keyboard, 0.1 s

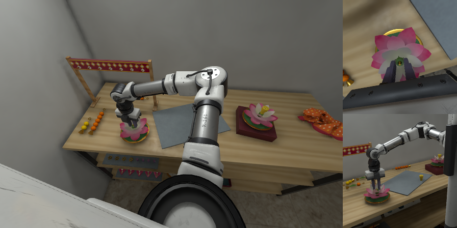R -209 586 417, 0 100 0, 97 0 -24, 22. Base. Camera 661, 0 77 64, 100 0 0

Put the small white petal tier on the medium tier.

> f1 z15
